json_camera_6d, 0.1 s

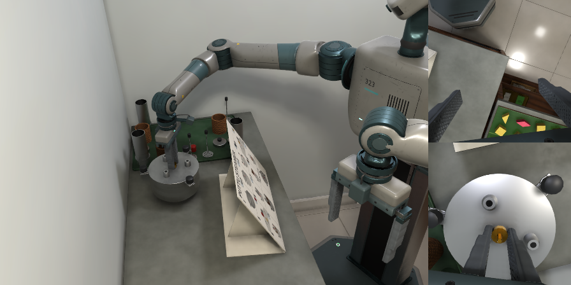R -155 78 1491, 5 81 58, -29 57 -77, 25. L 305 192 829, 6 81 58, 57 45 -69, 128. Base. Camera 1050, -5 -81 -58
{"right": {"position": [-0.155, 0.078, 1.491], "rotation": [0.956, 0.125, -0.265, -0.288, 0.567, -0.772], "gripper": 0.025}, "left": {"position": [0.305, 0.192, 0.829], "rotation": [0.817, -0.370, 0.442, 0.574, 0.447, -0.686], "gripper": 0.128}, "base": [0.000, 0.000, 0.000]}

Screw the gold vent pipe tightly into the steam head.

{"right": {"position": [-0.155, 0.078, 1.491], "rotation": [0.554, 0.456, -0.696, -0.830, 0.359, -0.426], "gripper": 0.000}, "left": {"position": [0.305, 0.192, 0.829], "rotation": [0.817, -0.370, 0.442, 0.574, 0.447, -0.686], "gripper": 0.128}, "base": [0.000, 0.000, 0.000]}
